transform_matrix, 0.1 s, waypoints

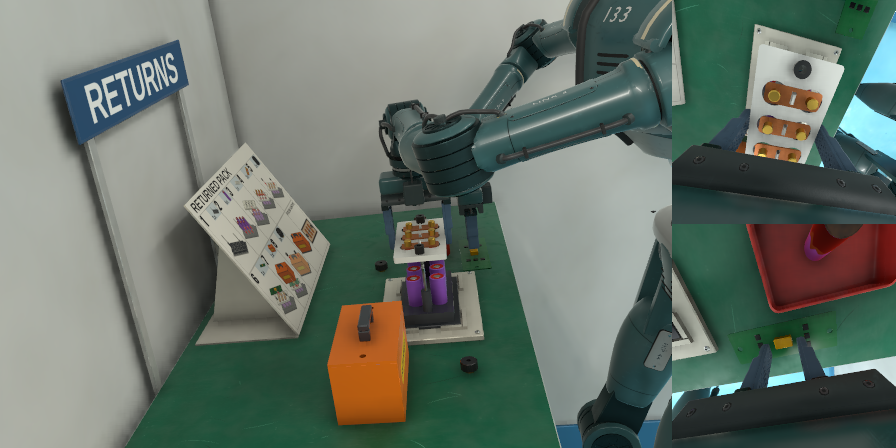R 320 -319 34, 0 0 -100, 1 -100 0, 36. L 416 -90 137, 0 -1 -100, -100 1 0, 84. Base. Camera 366 1053 593, 16 -93 -34, -98 -11 -15
right matrix: 1.000 0.009 0.000 0.320 0.009 -1.000 -0.002 -0.319 0.000 0.002 -1.000 0.034; gripper: 0.036
left matrix: -0.009 -1.000 -0.002 0.416 -1.000 0.009 -0.010 -0.090 0.010 0.002 -1.000 0.137; gripper: 0.084
base: 0.000 0.000 0.000

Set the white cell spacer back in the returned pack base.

right matrix: 1.000 0.000 0.001 0.320 0.000 -1.000 -0.002 -0.319 0.001 0.002 -1.000 0.017
left matrix: -0.010 -1.000 0.003 0.416 -1.000 0.010 -0.007 -0.090 0.007 -0.003 -1.000 0.138; gripper: 0.074
base: 0.001 0.001 0.000
